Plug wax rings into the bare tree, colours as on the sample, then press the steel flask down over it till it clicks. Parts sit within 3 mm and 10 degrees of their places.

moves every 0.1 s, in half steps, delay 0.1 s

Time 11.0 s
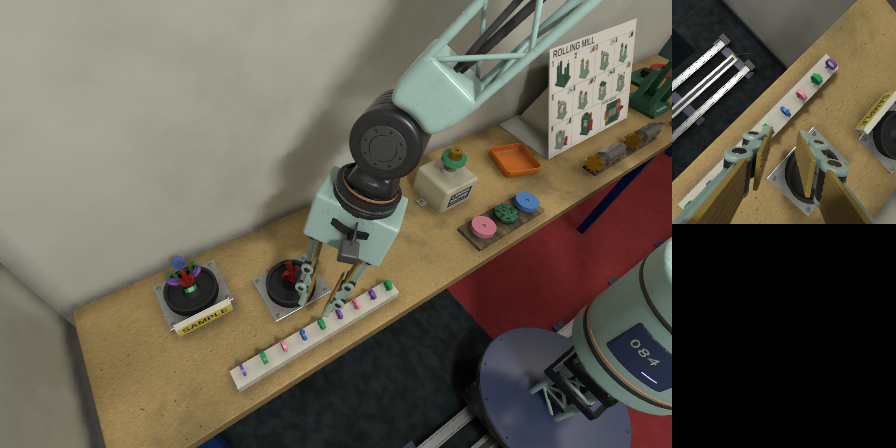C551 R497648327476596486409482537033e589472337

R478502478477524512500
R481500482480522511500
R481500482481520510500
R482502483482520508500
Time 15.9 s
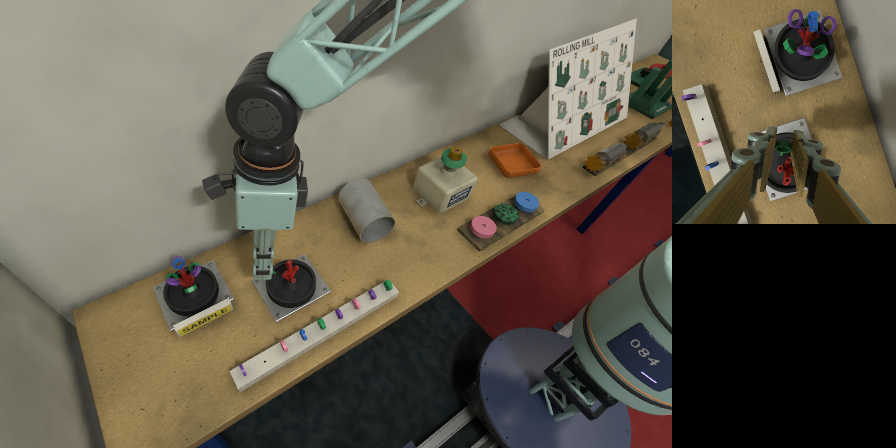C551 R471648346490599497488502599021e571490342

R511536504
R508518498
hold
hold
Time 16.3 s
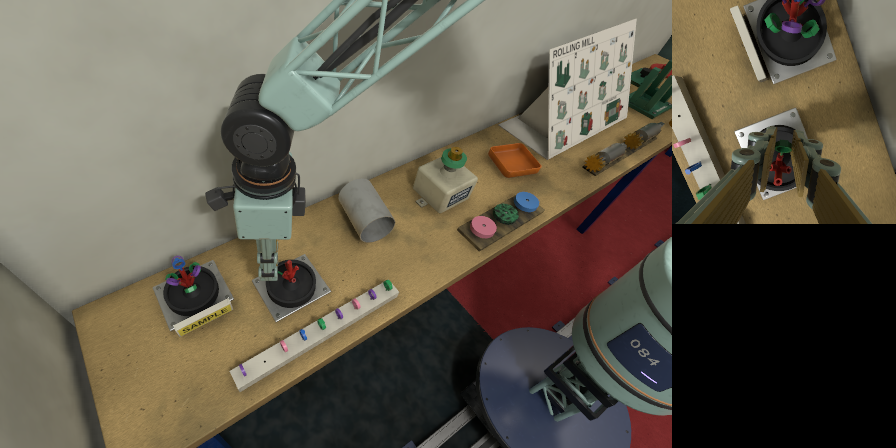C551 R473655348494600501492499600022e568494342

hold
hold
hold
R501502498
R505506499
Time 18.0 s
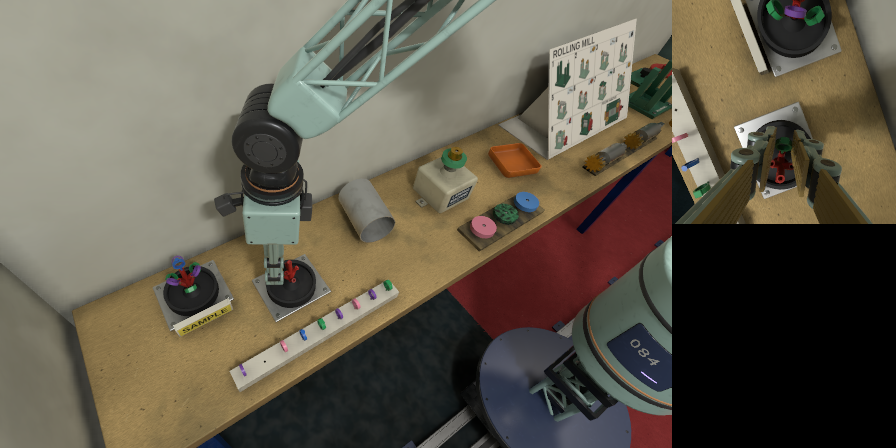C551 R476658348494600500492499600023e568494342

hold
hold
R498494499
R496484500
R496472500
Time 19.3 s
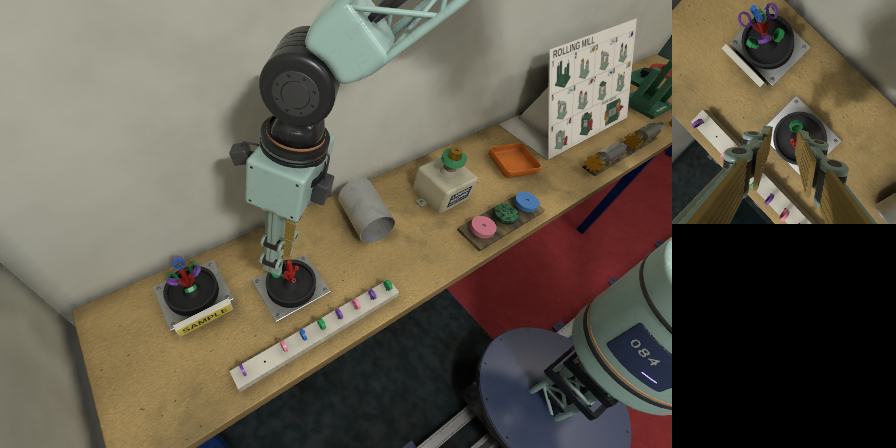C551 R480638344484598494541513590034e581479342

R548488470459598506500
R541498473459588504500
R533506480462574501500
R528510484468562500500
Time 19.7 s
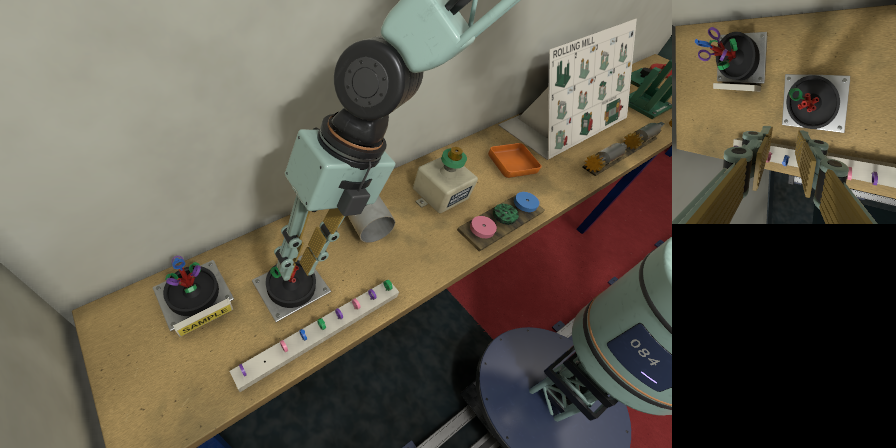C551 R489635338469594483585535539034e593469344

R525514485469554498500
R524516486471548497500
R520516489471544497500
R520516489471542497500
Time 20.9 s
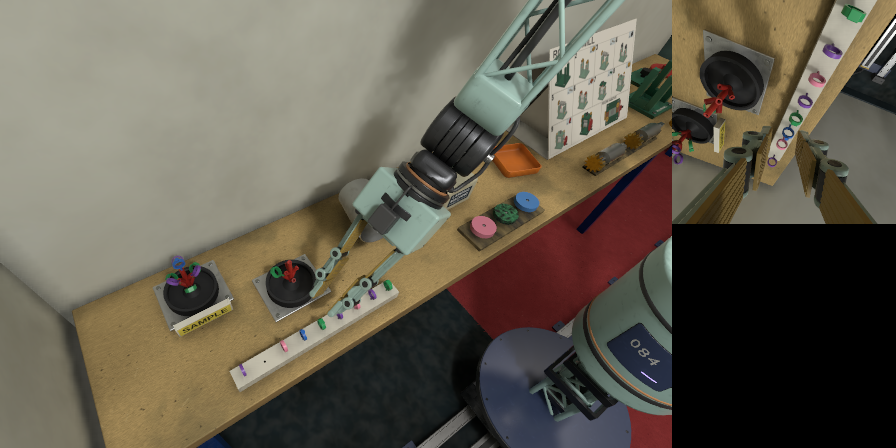C551 R504648330450580467569514429034e591472350

R490558481481520496500
R484548484
R482540487498500499500
R486530492
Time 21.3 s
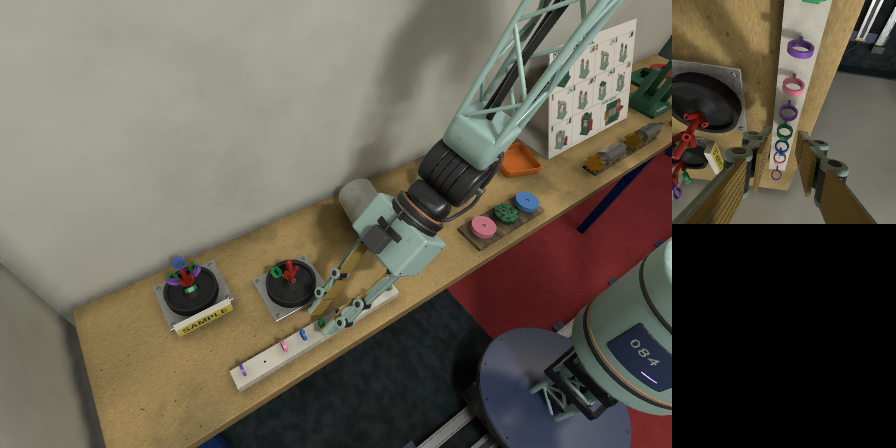C551 R502659326446576464556500417034e580481351

hold
R499502497
hold
hold
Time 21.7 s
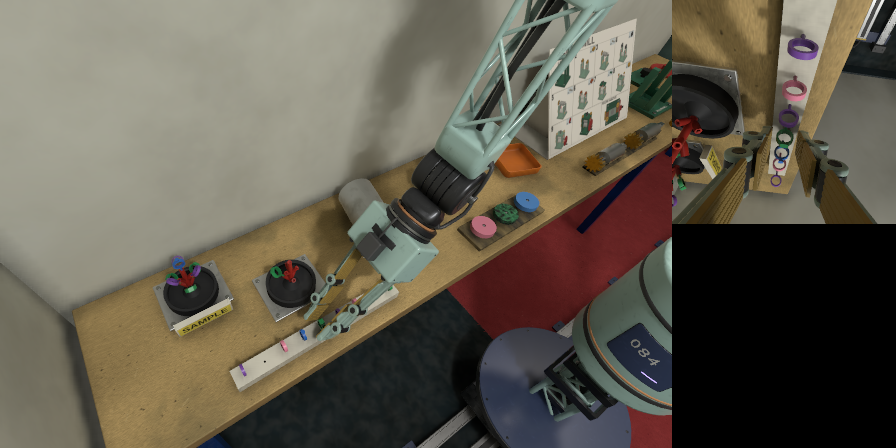C551 R501663325446576464556500417034e577485351

R500500500500500500488
hold
hold
hold
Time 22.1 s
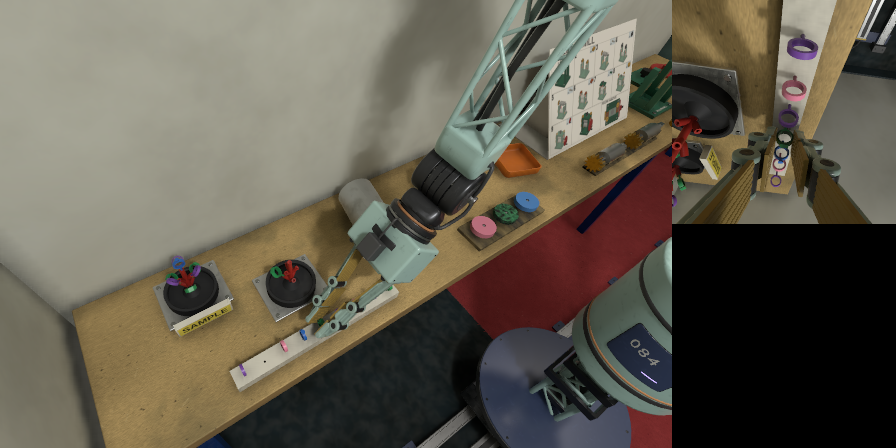C551 R501663325446576464556500417022e577485351

R500496500
R500484500
R500472500
R500464500
R497460501507492500500
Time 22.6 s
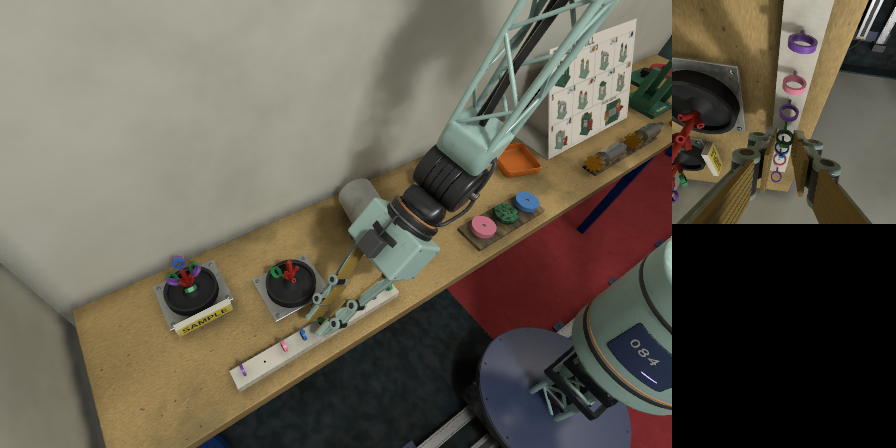C551 R501660325446576464556500417022e579483350

R494458506519480499500
R491460508529470498500
R490476510532464498500
R488488512533464496500
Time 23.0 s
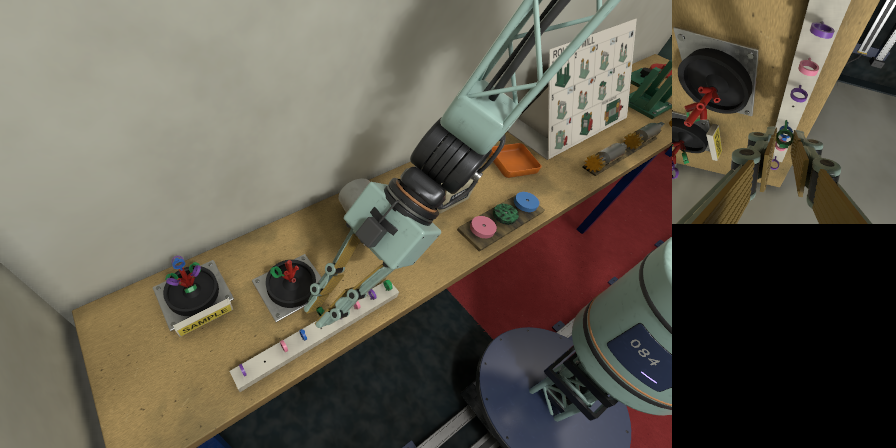C551 R500652326450580466565509425022e587475348

R490496513528466496500
R491494511525470496500
R491496511523472497500
R493494508521472496500
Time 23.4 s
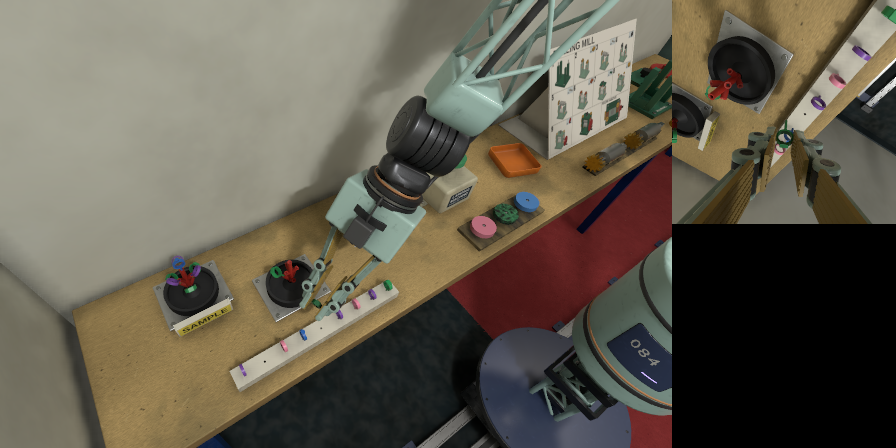C551 R498650328460587472582520446022e589473345

R493494508519472495500
R493496508519472495500
R493498508519472495500
R492496509519470495500
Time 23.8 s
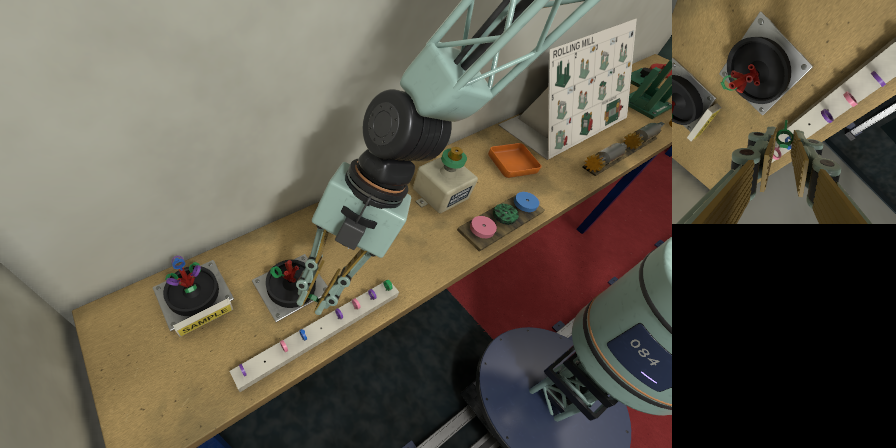C551 R496649330468592477592523467022e589473343

R493496512520464493500
R492496514521460491500
R489496515522452490500
R486494520525440485500
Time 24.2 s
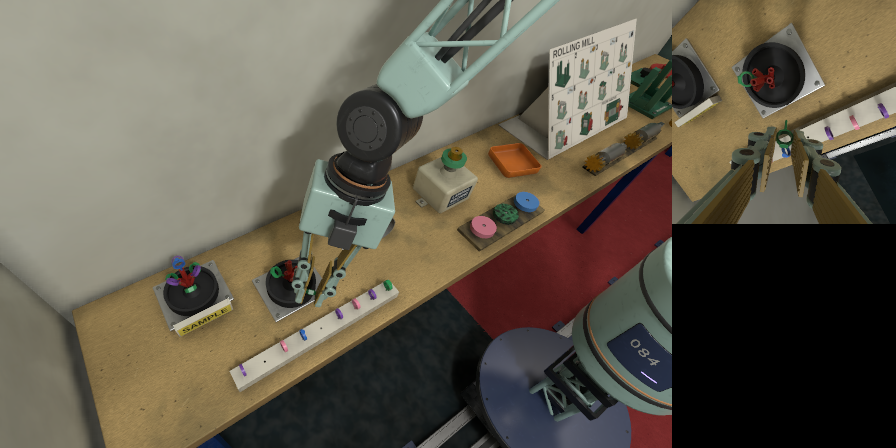C551 R494648332478596483597522495022e587474341

R483496525528430479500
R480512530525434480500
R481528528520444482500
R487540522512464488500
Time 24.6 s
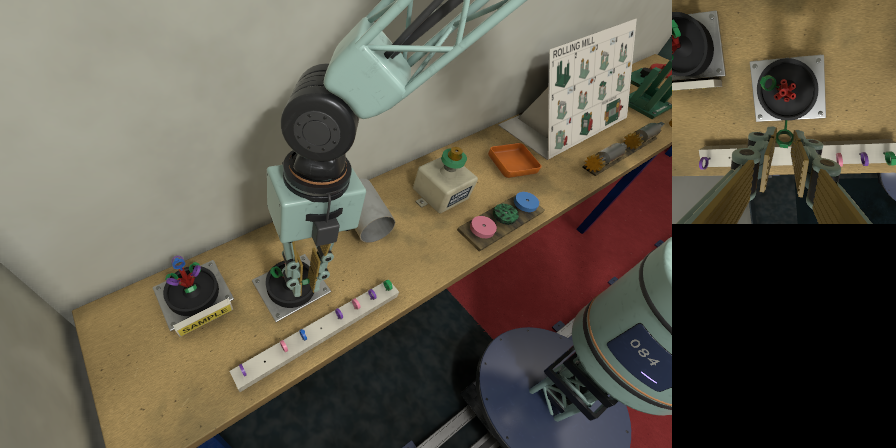C551 R491647337495600494591507541022e580481339

R490540513
R496526507
hold
hold
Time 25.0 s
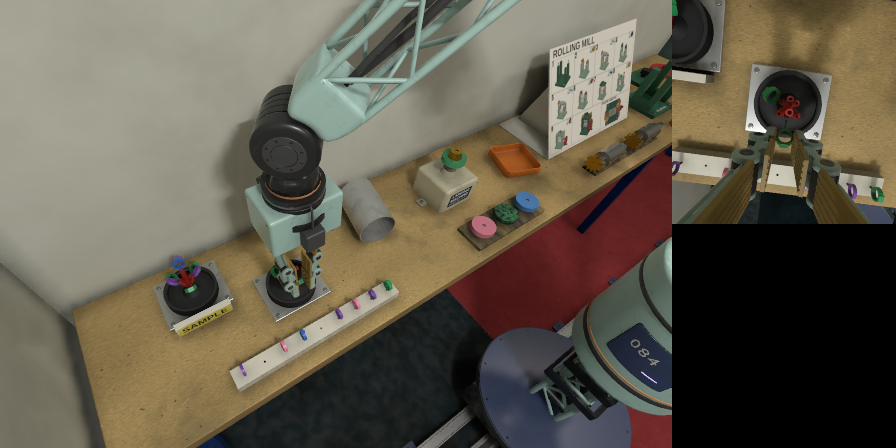C551 R489655340502600498583499556022e572488338

hold
R500502500
hold
hold
hold
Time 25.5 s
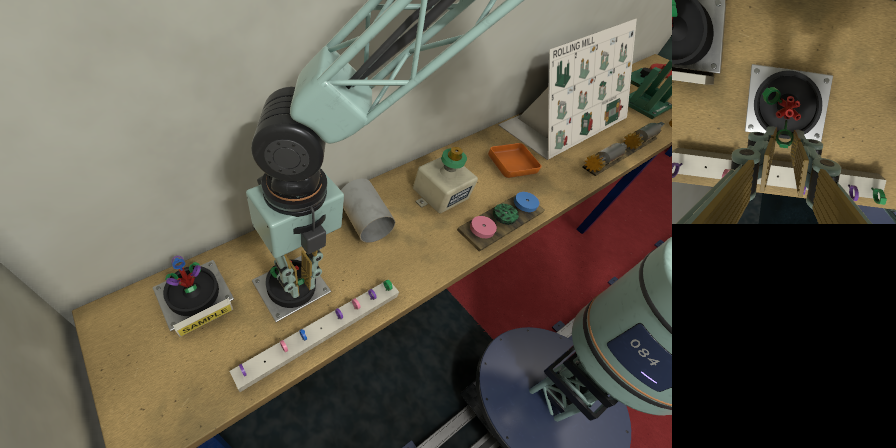C551 R489655340501600499583500555022e573488338

R502500501
R500506504
R495512509
R492516509
R492514509
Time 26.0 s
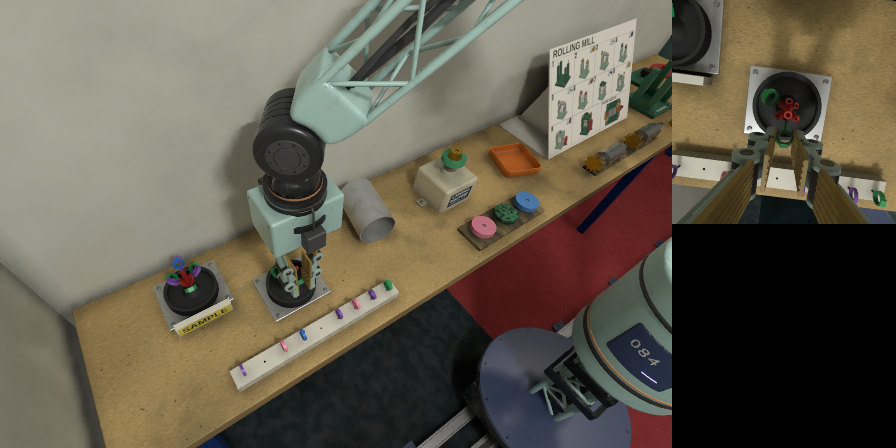C551 R489656341501600499583500555022e572489339

R497508505
hold
R500500500
hold
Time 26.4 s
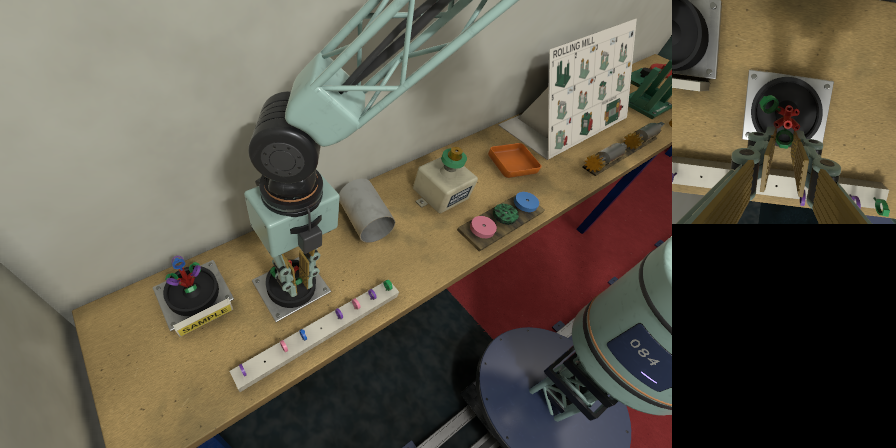C551 R488658342501600498583500555022e571490340

hold
hold
R500500500500500500511
hold
hold
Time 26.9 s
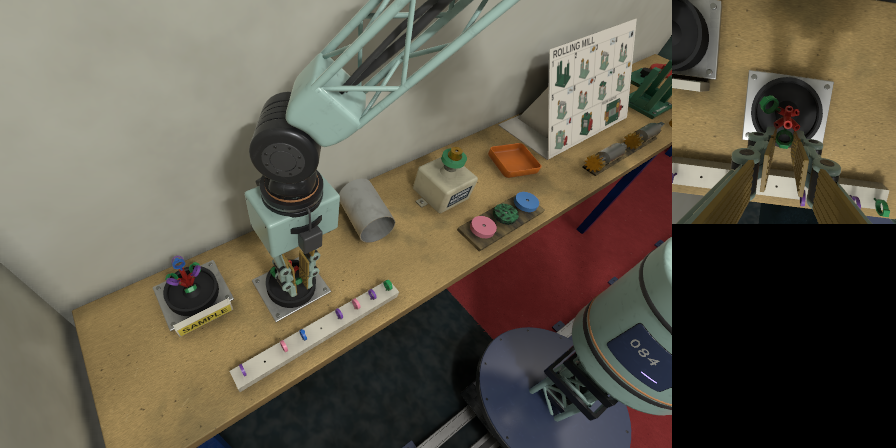C551 R488658342501600498583500555022e571490340

hold
hold
R501490498
R502478497
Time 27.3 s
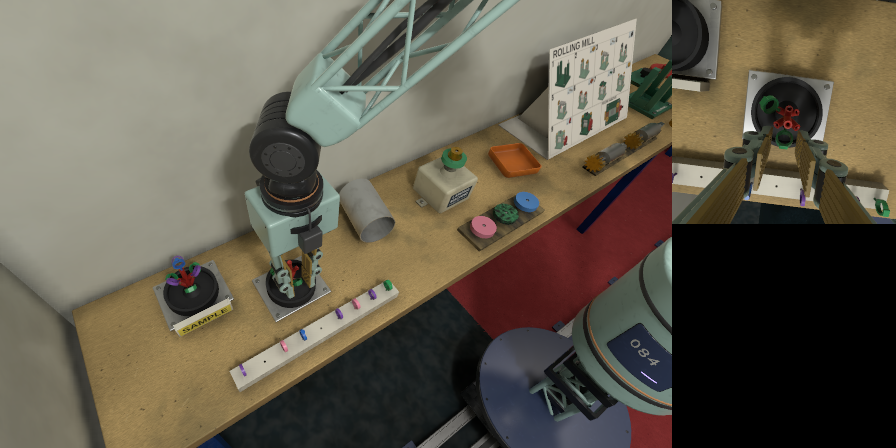C551 R488658342501600498583500555033e571490340

R505466496
R505464496
R518464497498512503500
R533464499493528508500
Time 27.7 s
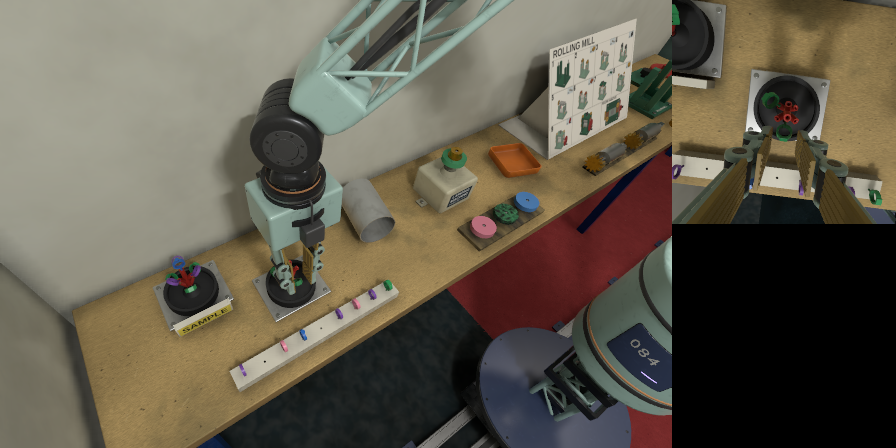C551 R488652342501600498583500555033e574487339

R560476505485548514500
R575492511480564518500
R575502514477566516500
R565502512479556513500
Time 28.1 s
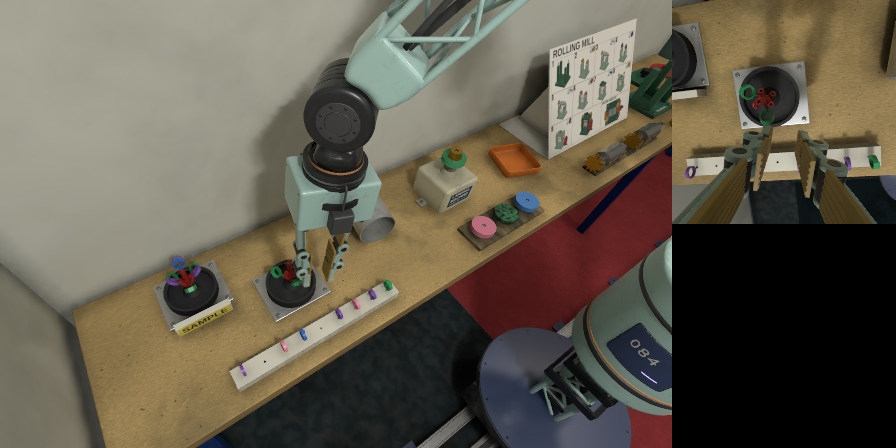C551 R499648342490599492596512526033e586475343

R553502512479546509500
R548502509481540505500
R539502509482534503500
R536504505484530504500
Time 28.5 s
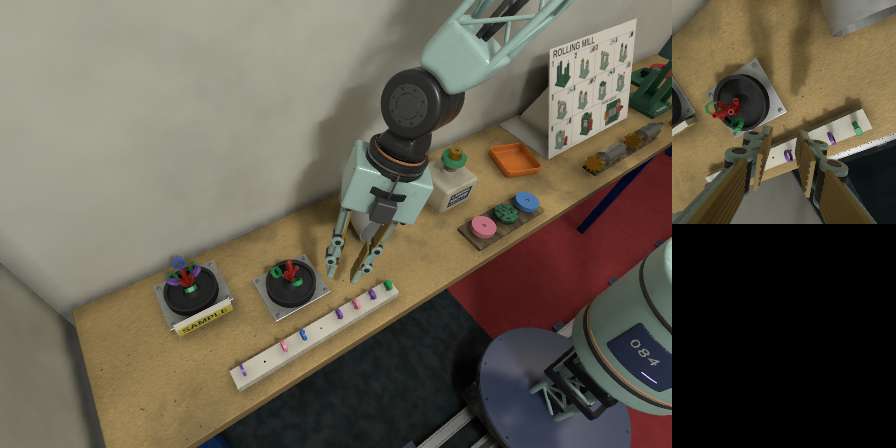C551 R510648344477596484597522492033e595468349

R535502507484530504500
R535500507482528503500
R534502508482528503500
R535504507482528503500
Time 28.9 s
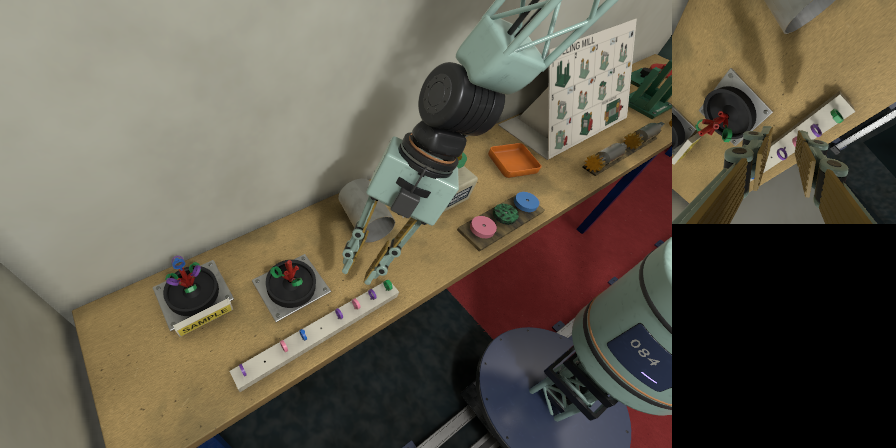C551 R519648346468592479591523465033e600466353

R538504506480530502500
R543504509476534502500
R550504510471538502500
R555516509464544502500
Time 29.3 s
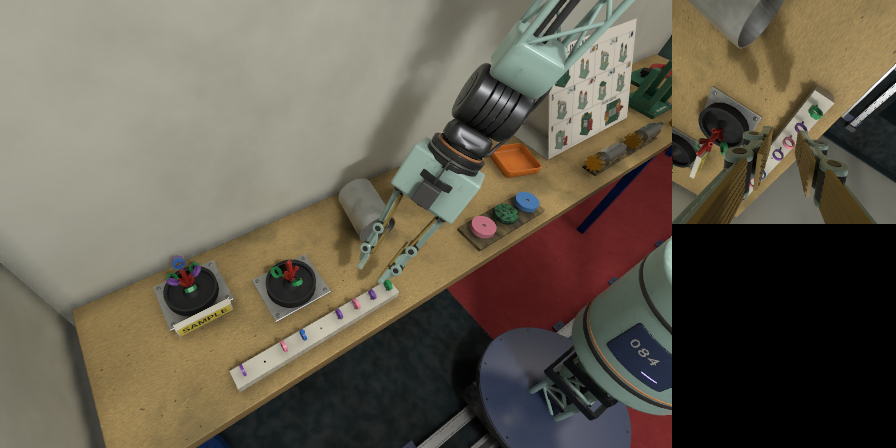C551 R525649347462589474582519446033e603465358

R556532507458548501500
R533546503467538501500
R504550493484518500500
R486550485
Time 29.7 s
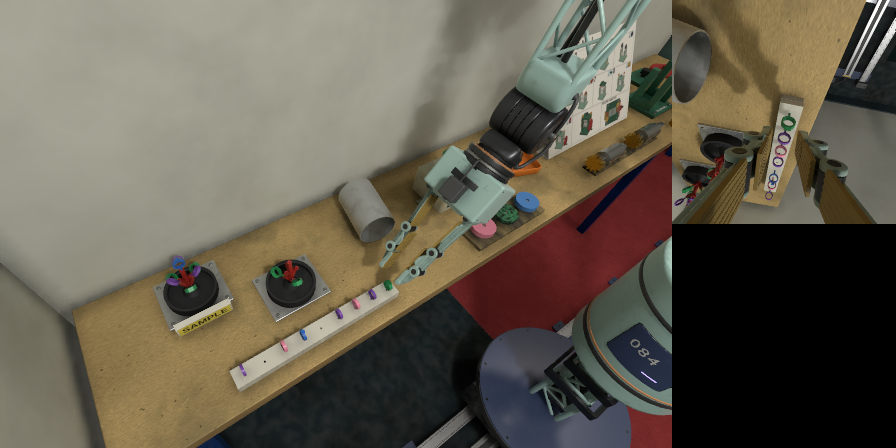C551 R537654350449579467557502418033e598470370

R482544487
R489526491
R496510495500500500500
hold
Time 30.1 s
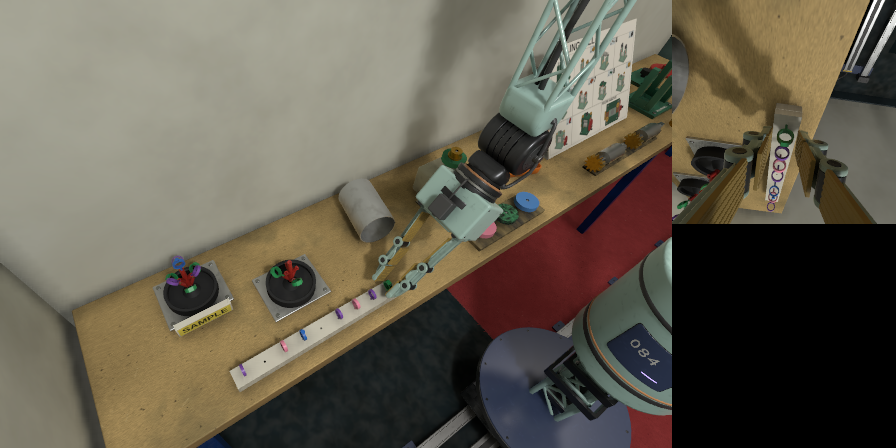C551 R534663347449579466556500417033e589478371

R500500500
hold
hold
R502500501500500500489
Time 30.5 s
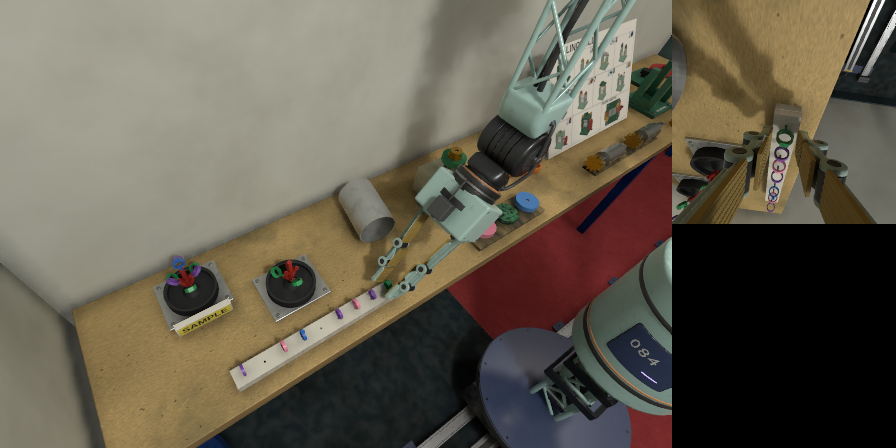C551 R534663347449579466556500417033e589479371

hold
hold
hold
R500496500
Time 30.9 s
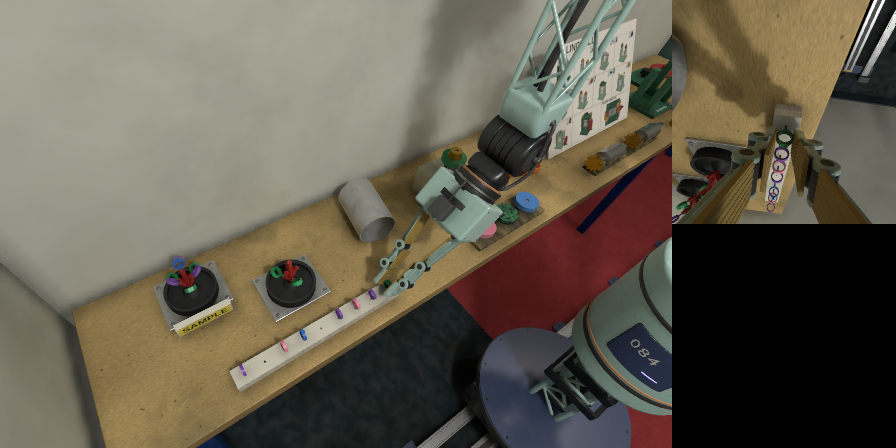C551 R534663347449579466556500417022e589479371

R500486500
R500476500
R500468500
R497462501502496501500
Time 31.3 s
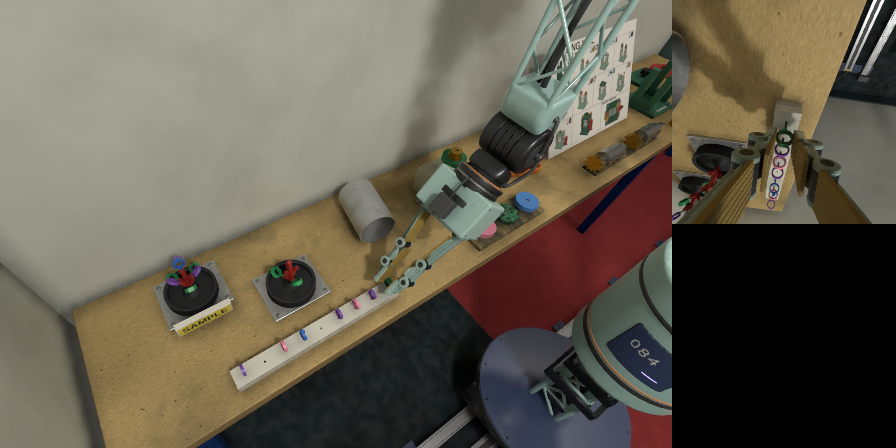C551 R534660347449579466556500417022e591476371

R493458500510486503500
R483462502524468507500
R472476504541442512500
R460488509553422517500
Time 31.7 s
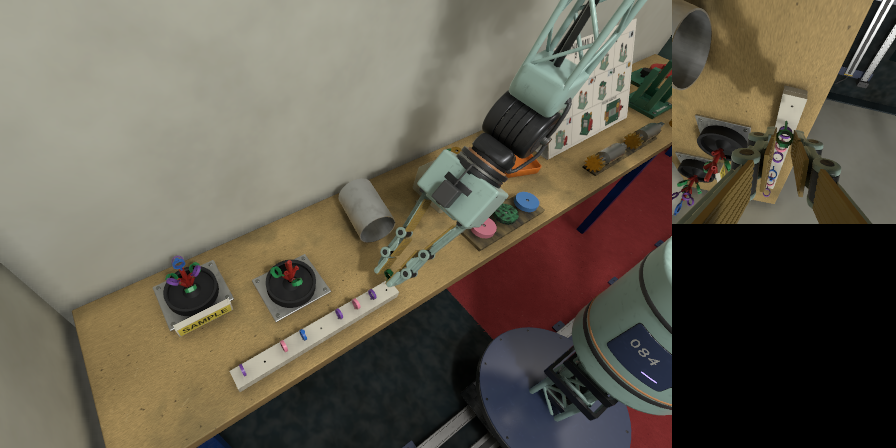C551 R532652347451580467565508424022e599469367

R456494509555412516500
R457494510555412516500
R459494511551414516500
R462494510546416513500
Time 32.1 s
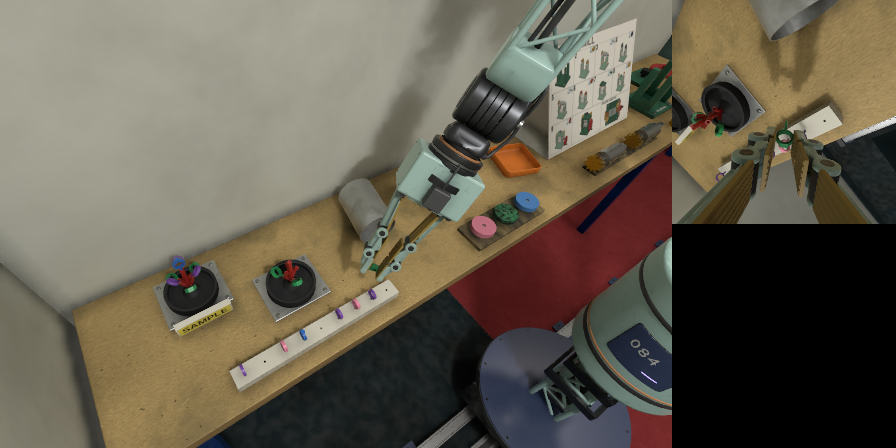C551 R524650349460587472592536482022e600467361

R465494512541422510500
R468494511534428508500
R471496511531432506500
R470496512531432506500
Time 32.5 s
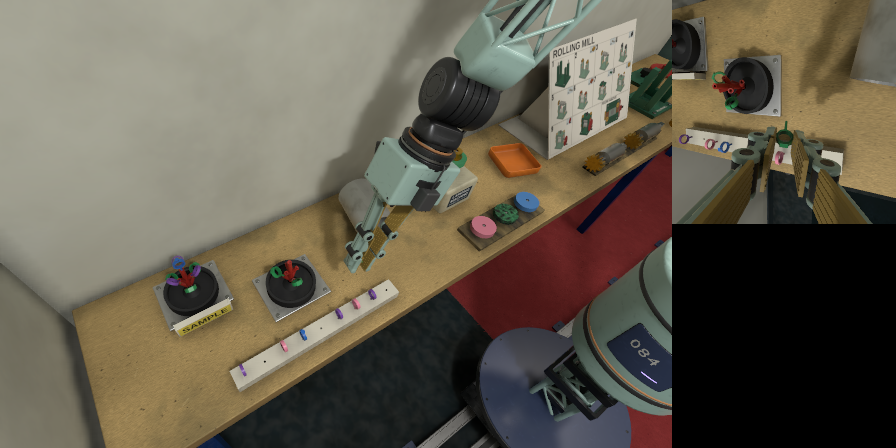C551 R517650351467592476583540539022e598468357

R469496510529430505500
R465496512529424505500
R464496514530418504500
R459494515530410504500
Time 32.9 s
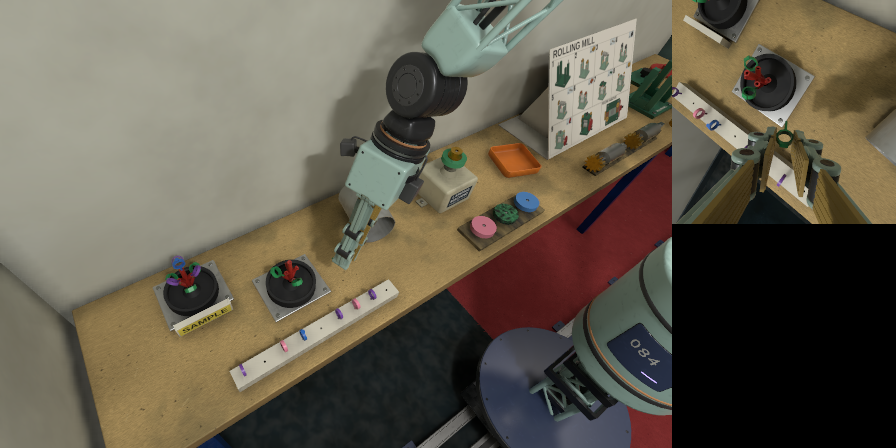C551 R510648354476595482543528586022e595470355

R455492518530404501500
R452494518528398500500
R452494518527396497500
R450496517523396497500
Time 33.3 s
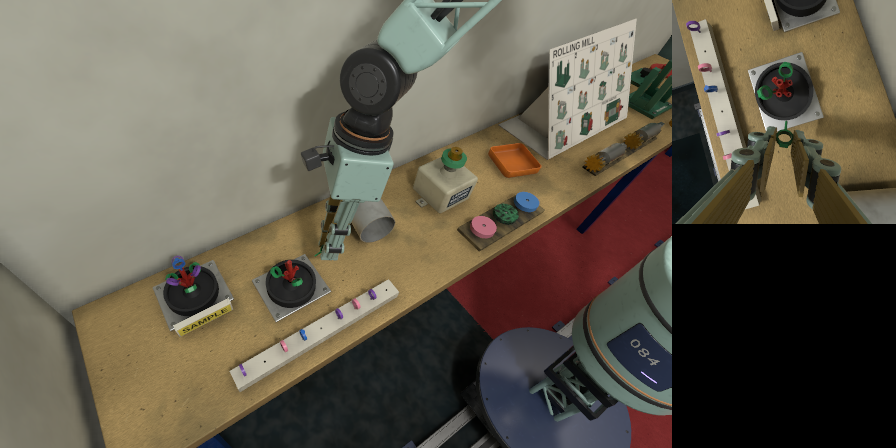C551 R501647357486598488475508597022e589474353

R448502514519398495500
R454516508515416495500
R466532499509440496500
R479540492505468499500
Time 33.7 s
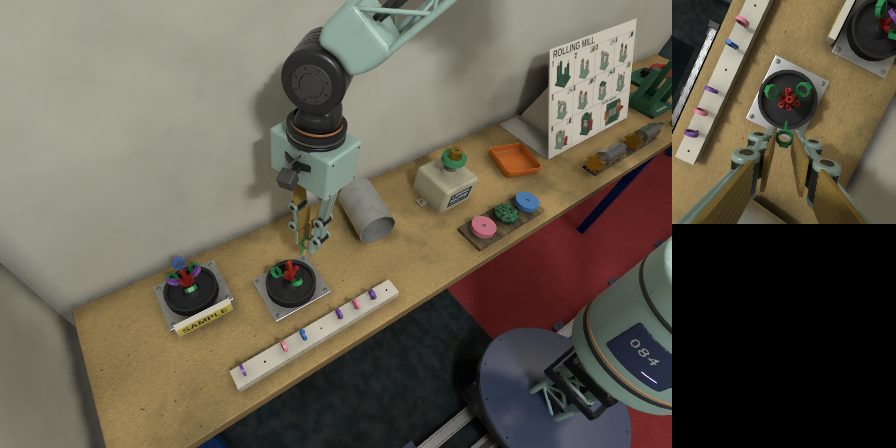C551 R491647360497600495418500557022e579482351

R489538491503488502500
R498524492
R500510496
hold
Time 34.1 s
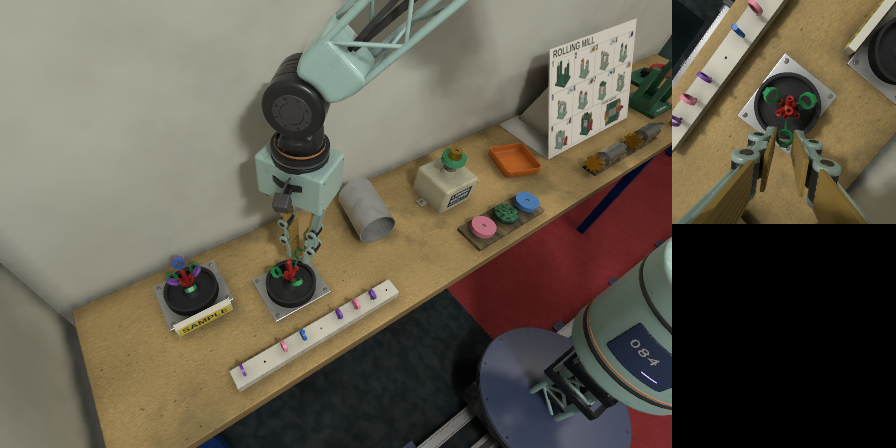C551 R488655359498600497410500544022e574488350

hold
hold
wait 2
R498504496
R496510491
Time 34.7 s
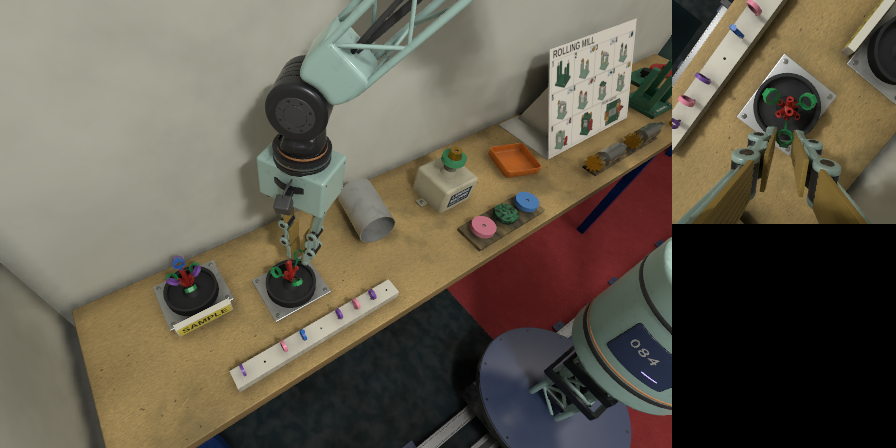C551 R488655358497600497410499544022e574488350

R495516488
R494514490
R496508495
hold
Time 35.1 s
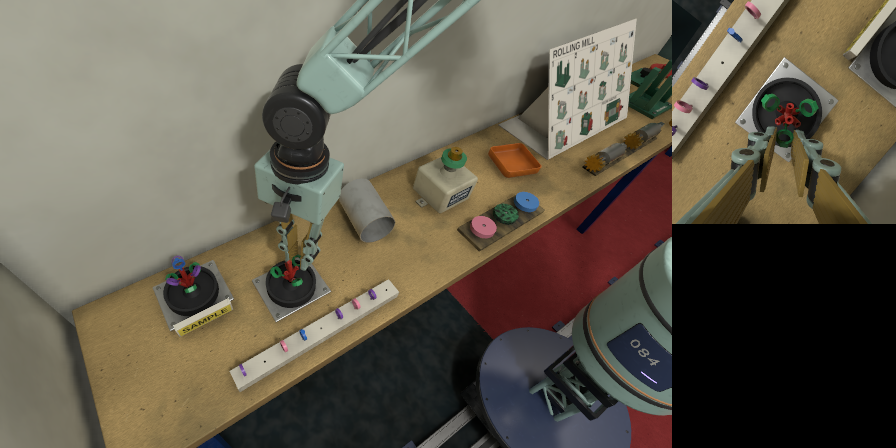C551 R487657356498600497410499544022e572489349

hold
R500502500500500500511
hold
hold
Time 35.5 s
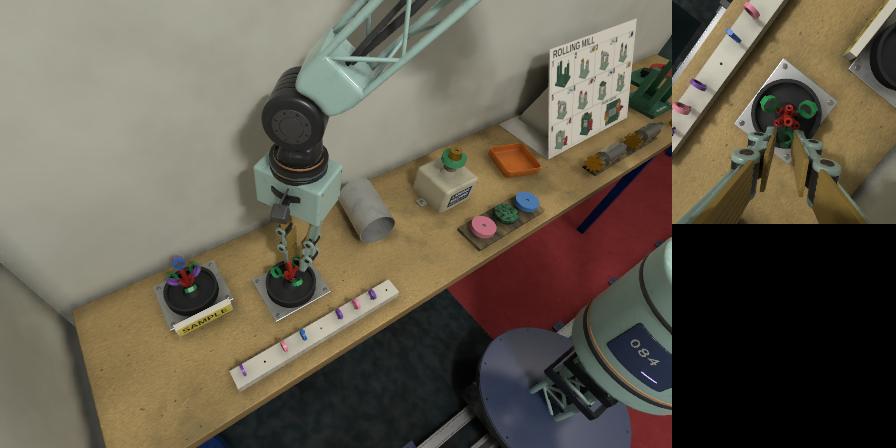C551 R487658356497600497410499544022e572490349

hold
R500498500
R502488501
R502476504
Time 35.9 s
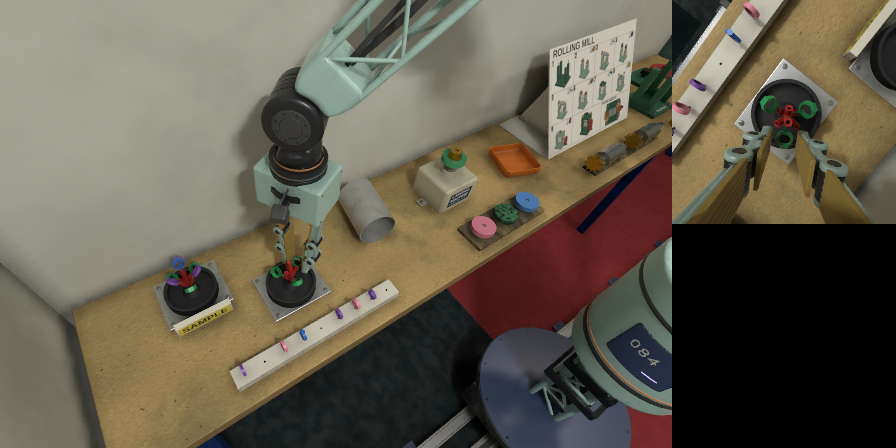C551 R487658356498600497410499544033e572490348

R504468505
R502462504
R498452492495504504500
R493444473491510511500
